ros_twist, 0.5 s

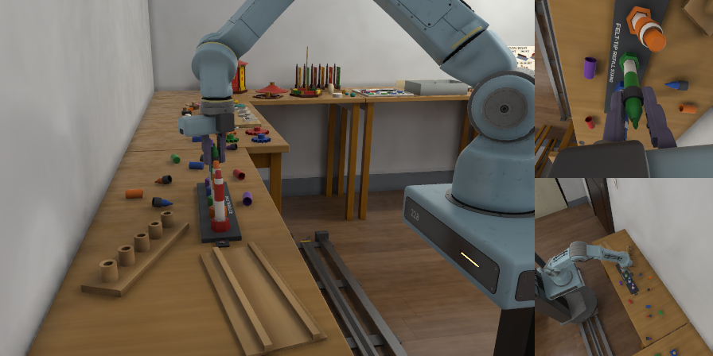R 541 -215 115, 0 0 -100, 92 40 0, 20. Base. Camera 589 703 361, -15 -94 -30, -99 16 0

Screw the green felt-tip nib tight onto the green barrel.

twist: {linear: {x: -0.001, y: 0.015, z: -0.002}, angular: {x: 0.01, y: 0.00, z: -1.49}}
gripper: {position: 0.000}
cmd_vel: {linear: {x: 0.000, y: 0.000}, angular: {z: 0.000}}
